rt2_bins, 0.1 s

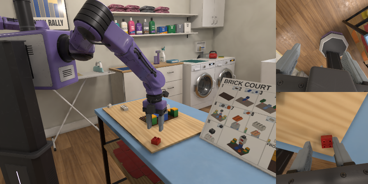R 64 -556 80, -2 1 -100, -28 -96 0, 46. L 478 293 388, 0 0 -100, 0 -100 0, 94. Camera -642 -679 444, 93 25 -27, 24 -97 -6

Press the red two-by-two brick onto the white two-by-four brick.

0 125 128 125 128 127 126 131 128 128 128 128 128 128 0
